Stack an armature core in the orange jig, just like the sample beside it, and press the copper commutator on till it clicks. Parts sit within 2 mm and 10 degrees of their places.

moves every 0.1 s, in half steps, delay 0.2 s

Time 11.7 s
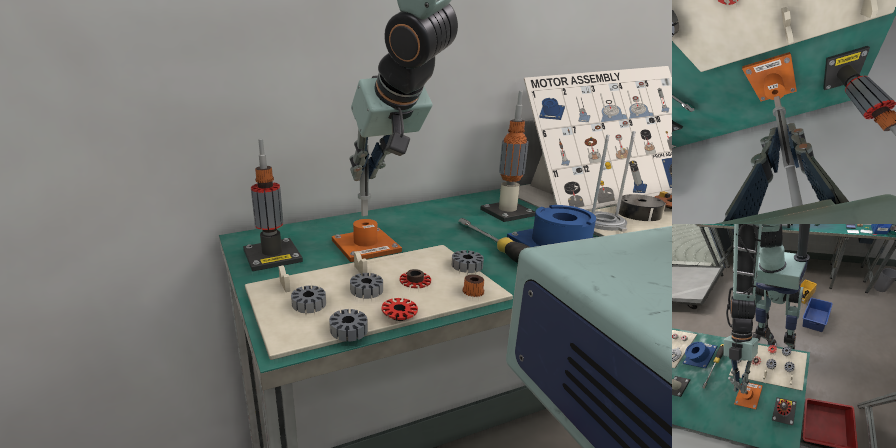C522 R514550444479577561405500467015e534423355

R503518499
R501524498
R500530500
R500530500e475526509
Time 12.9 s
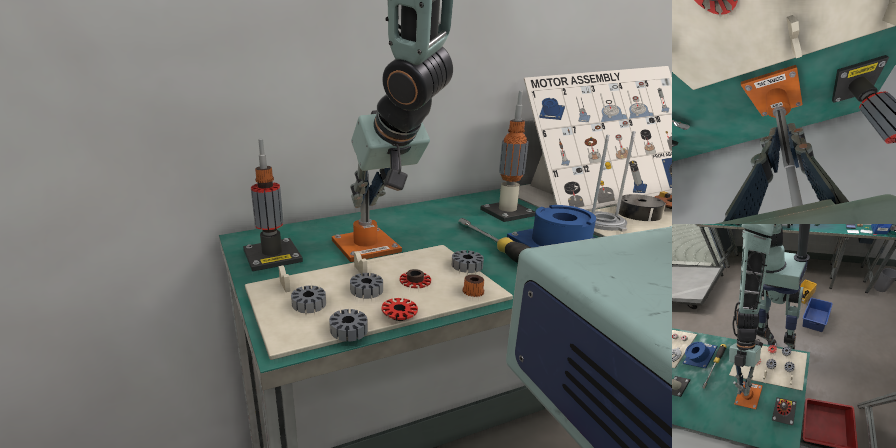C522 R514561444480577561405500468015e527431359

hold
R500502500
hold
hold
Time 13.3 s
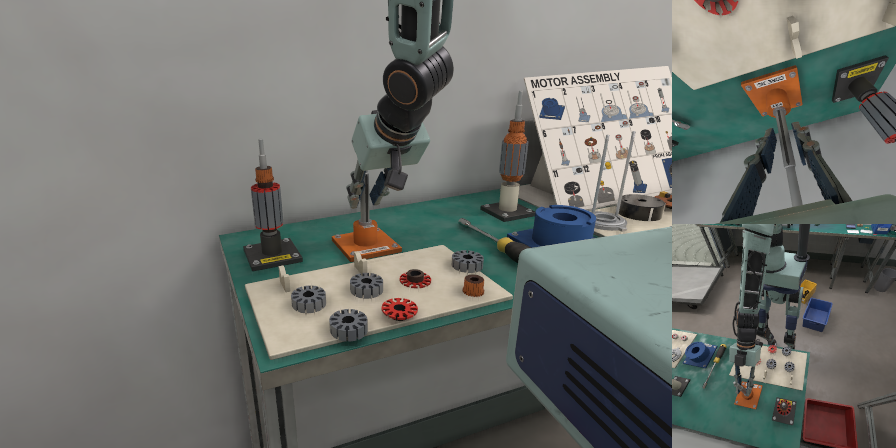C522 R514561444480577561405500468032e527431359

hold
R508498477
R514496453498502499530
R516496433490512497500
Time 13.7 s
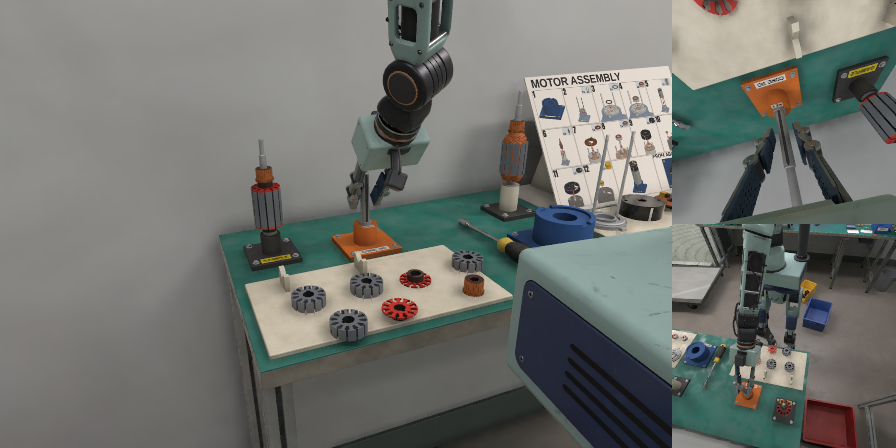C522 R515562443480577561405500468032e527430358

R518502426480524496500
R514508433473530494500
R509512441469534494500
R506512448468534496500
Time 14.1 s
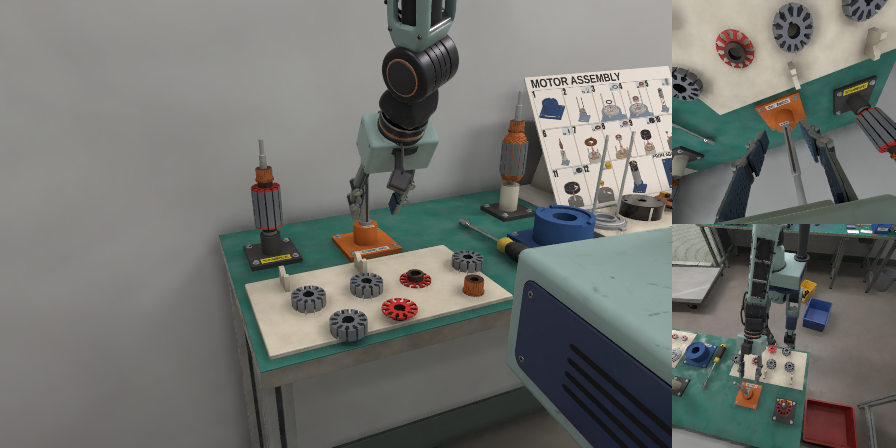C522 R519562428490584553402500483062e525425350

R506510448466534500500
R505510450465536501500
R505510450467536502500
R505510450468534505500
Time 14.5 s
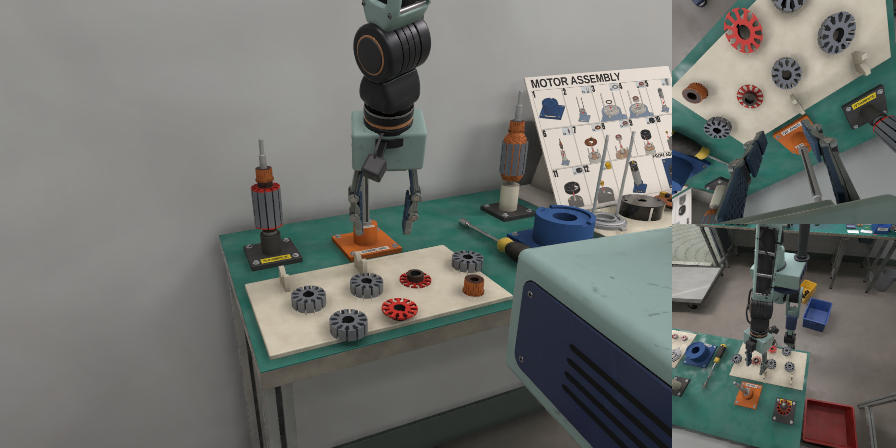C522 R520564416503595532400500509062e529422350

R506510448467534509500
R505510450468534512500
R503510449468534512500
R505510450470534513500
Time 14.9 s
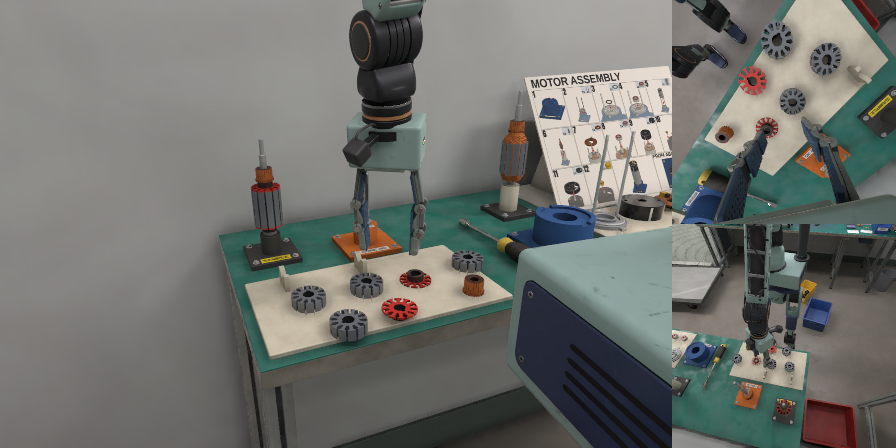C522 R521566405502600508406500535062e535422355

R505510450471534516500
R505510450472534519500
R504510452473534520500
R504508459479530518500
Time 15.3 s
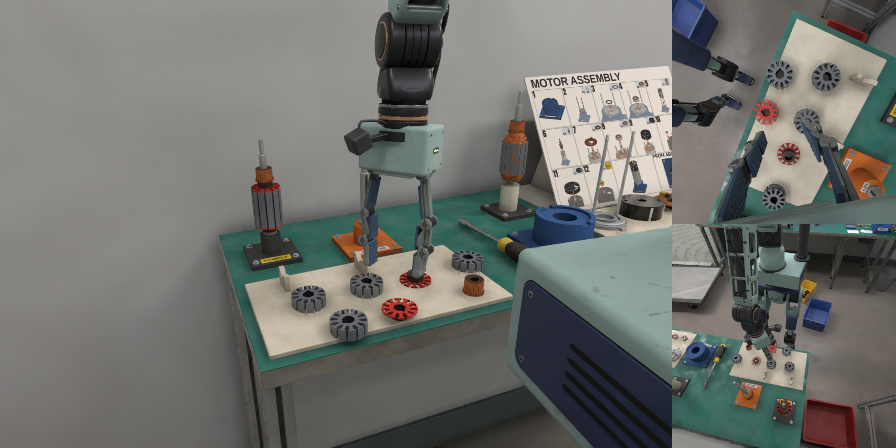C522 R522568394491599487418500558062e545423362

R504506468485522515500
R501504478490514510500
R501502487492508507500
hold
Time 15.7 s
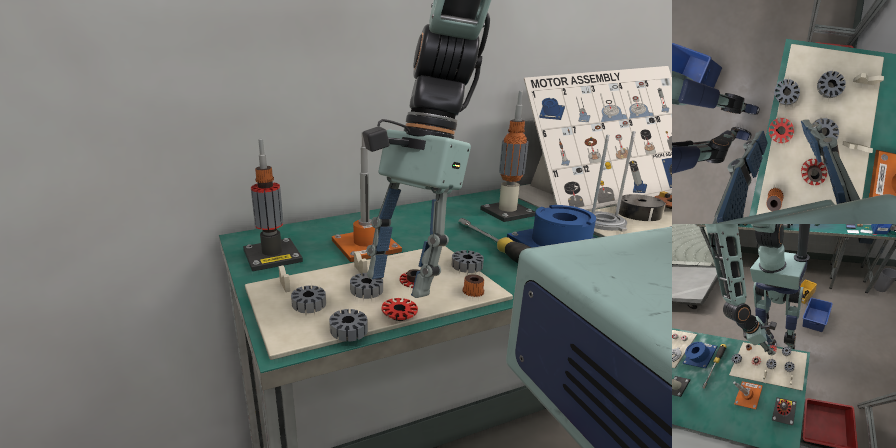C522 R522569387477595478430500571062e554424366

R503500499499502502500
hold
hold
hold
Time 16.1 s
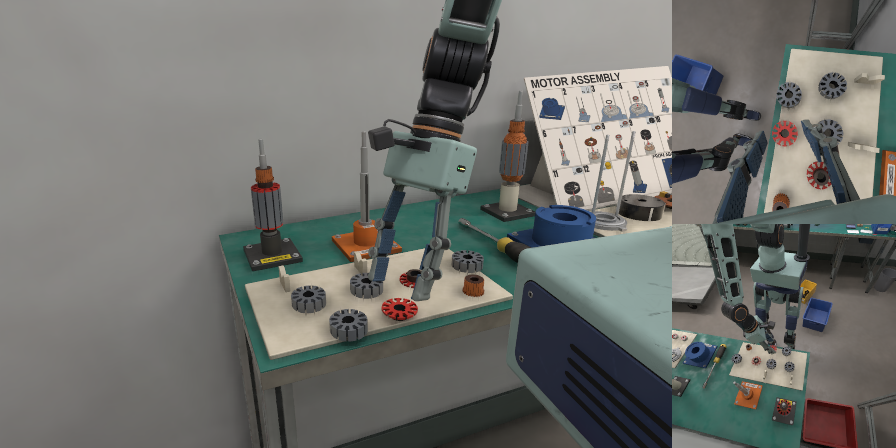C522 R522569386475594477431500573062e556425367

R501516498
R501530498
R501536498
R502532501
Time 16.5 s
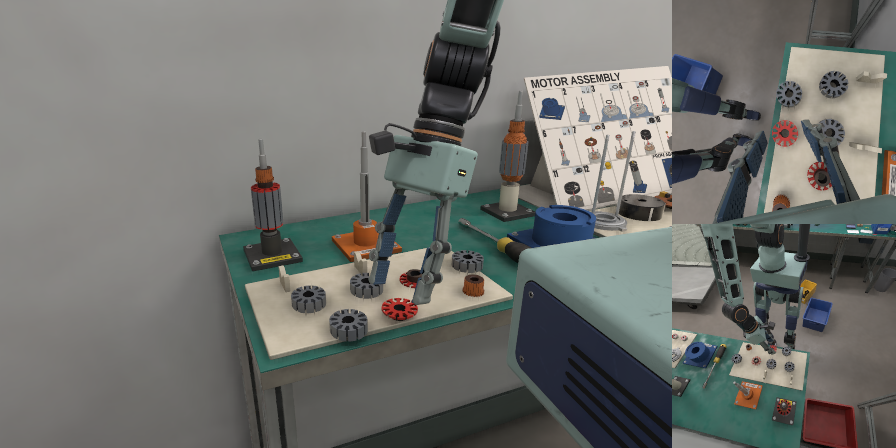C522 R522573386475594476431500573062e556427369

R500524500
R500514500
R500506500
hold
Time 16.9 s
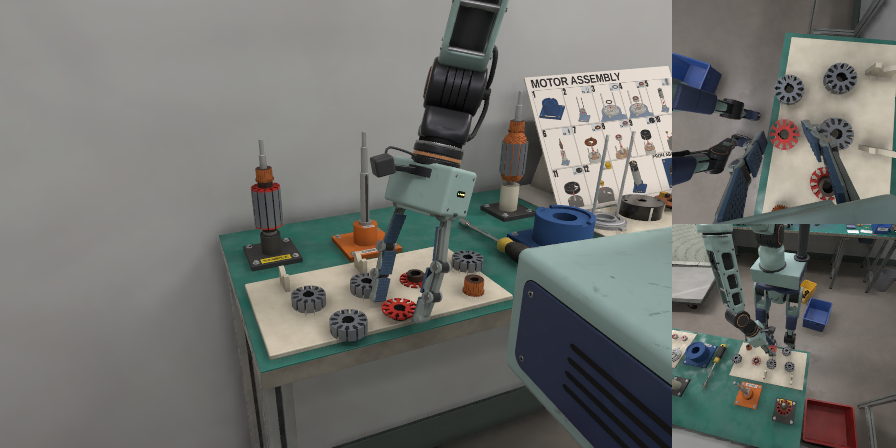C522 R523578386475594476431500573063e556431372

hold
R500500500500500500460
R500500500500500500460
R500500500500500500460
R500500500500500500460
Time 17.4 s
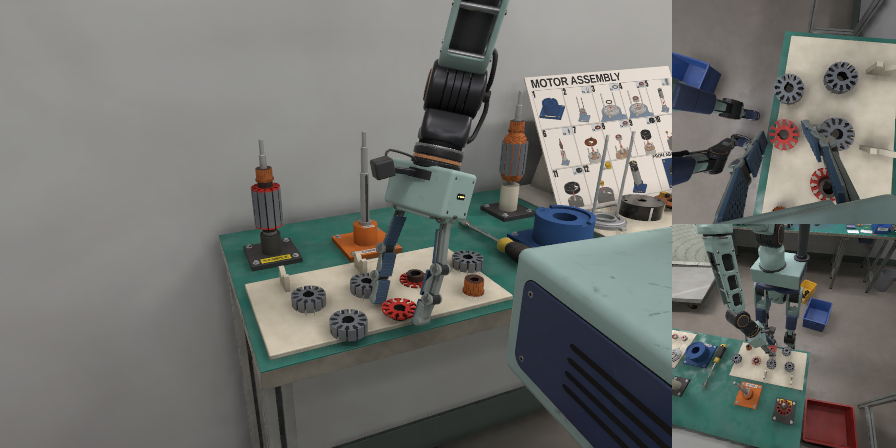C522 R523578386475594477431500573055e556431372

R500500500500500500490
R500500500500500500490
R500500500500500500490
hold
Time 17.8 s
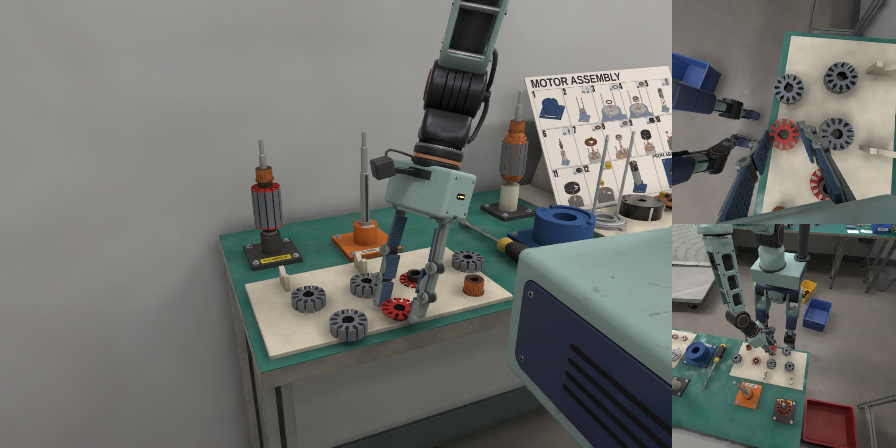C522 R523578386475594477431500573048e556431372

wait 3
R500476500
R500452504
R498430524500502500500
R493420546498504499500
R491418566498504499500
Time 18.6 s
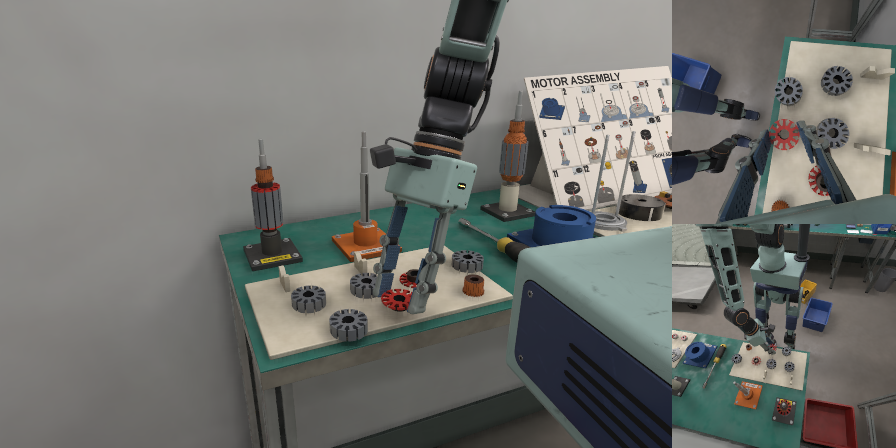C522 R523571387475594477432500573048e556425367

R489420574500504500500
R489422578500506500500
R489422578500506500500
R491422579500506500500
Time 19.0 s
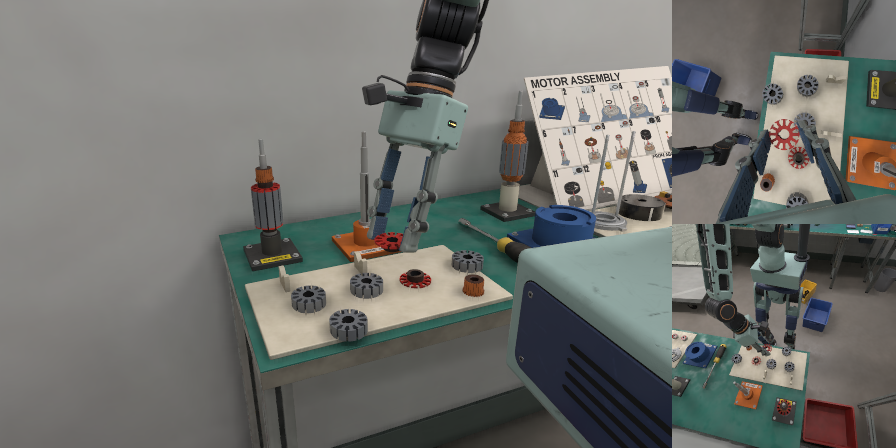C522 R521554401474594478434500575048e555420362

R490422577500506500500
R489422578500506500500
R489426578500506500500
R489438587499508502500
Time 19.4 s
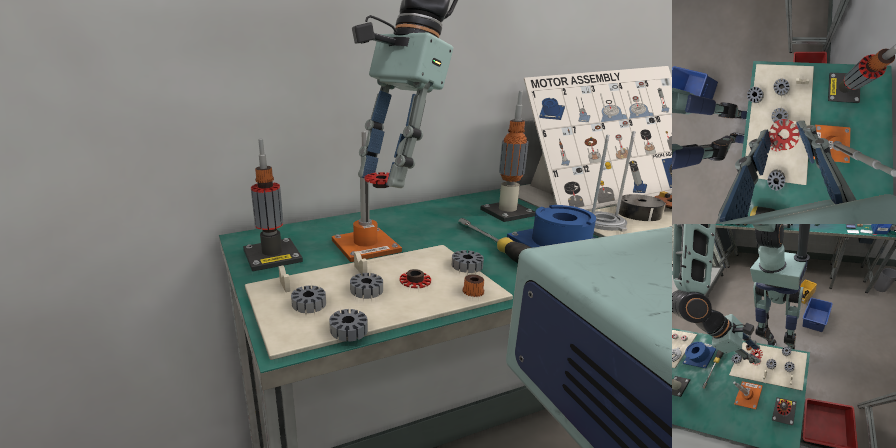C522 R518536418474594479438500578048e555421363

R488454592501508503500
R490480584502506501500
R491496570502504501500
R493506546
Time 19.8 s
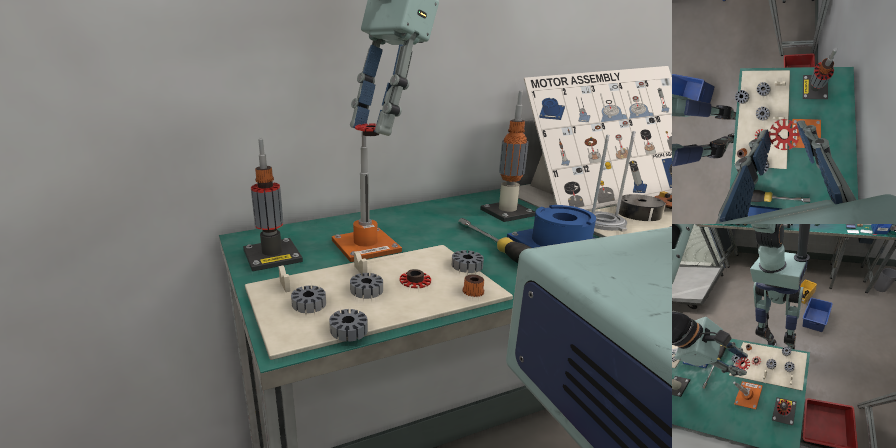C522 R516524437472594480442500581048e553430371

R496506528502502501500
R498502512
hold
R500500500
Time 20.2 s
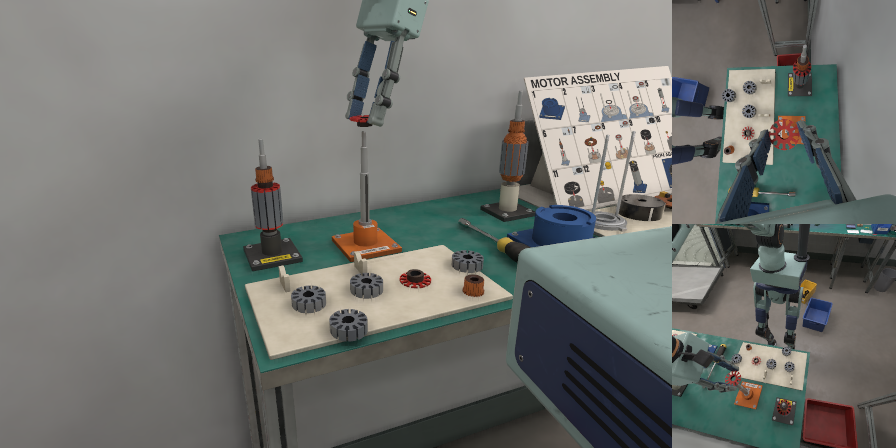C522 R515524445472594481443500582048e553437376

hold
hold
R499514502
R500532504
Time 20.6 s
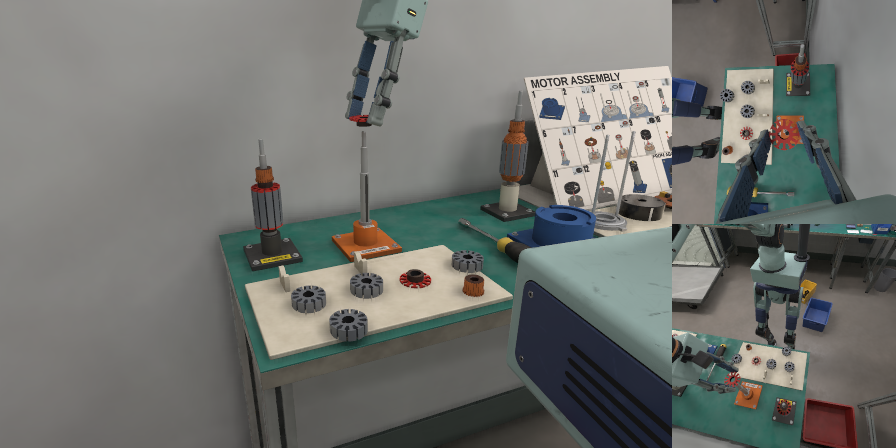C522 R515524446472594481443500582048e553437375

R500554504
R499568502
R500570500
R500562500
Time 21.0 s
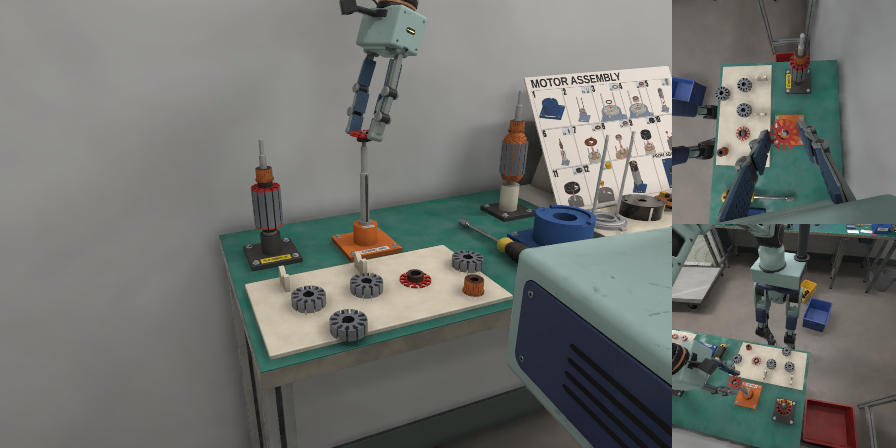C522 R515535446472594481443500582048e552441378

R500546500
R501530498
R500520500
R502516501
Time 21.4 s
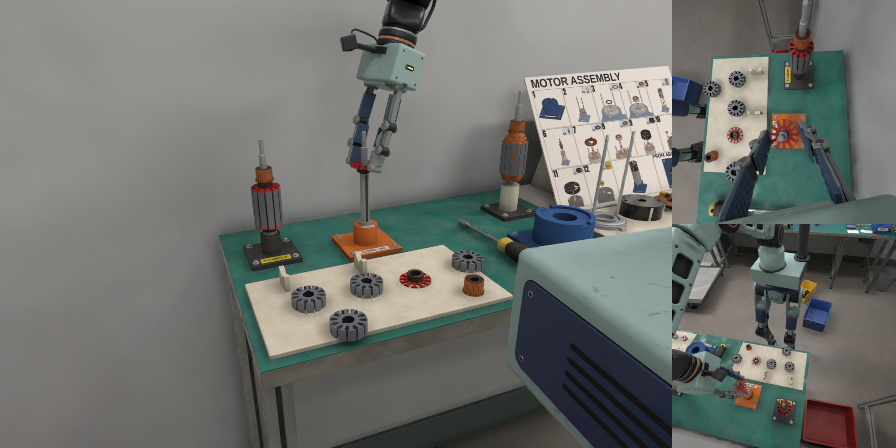C522 R515545446472594481443500582048e552445380

R499510502
hold
hold
hold
